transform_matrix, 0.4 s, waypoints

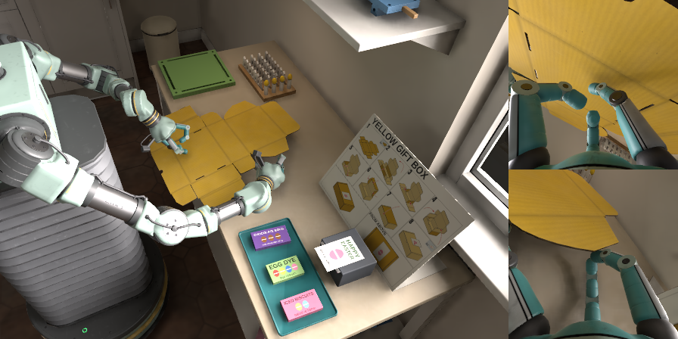R 729 -165 42, 71 65 -27, 69 -72 8, 65, tips 0 -110 127, 6 0 143, -6 0 143. L 451 25 37, 48 -31 -82, -67 48 -57, 9, tips 0 0 147, 16 -9 108, -16 -10 108. Base. Camera 223 -961 1036, 31 60 -74, 90 -44 2
right matrix: 0.140 0.689 0.711 0.729 0.246 -0.719 0.650 -0.165 0.959 0.084 -0.271 0.042; gripper: 0.065; thumb: 0.000 -0.110 0.127; index: 0.006 0.000 0.143; middle: -0.006 0.000 0.143
left matrix: -0.572 -0.665 0.479 0.451 -0.820 0.480 -0.312 0.025 -0.023 -0.571 -0.820 0.037; gripper: 0.009; thumb: 0.000 0.000 0.147; index: 0.016 -0.009 0.108; middle: -0.016 -0.010 0.108
base: 0.000 0.000 0.000

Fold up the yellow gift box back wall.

right matrix: 0.142 0.690 0.710 0.730 0.246 -0.719 0.650 -0.165 0.959 0.083 -0.272 0.042; gripper: 0.052; thumb: 0.000 -0.115 0.124; index: 0.000 0.000 0.140; middle: 0.000 0.000 0.140
left matrix: -0.313 -0.750 0.583 0.506 -0.950 0.248 -0.191 0.024 -0.001 -0.613 -0.790 0.030; thumb: 0.000 0.001 0.147; index: 0.016 -0.009 0.109
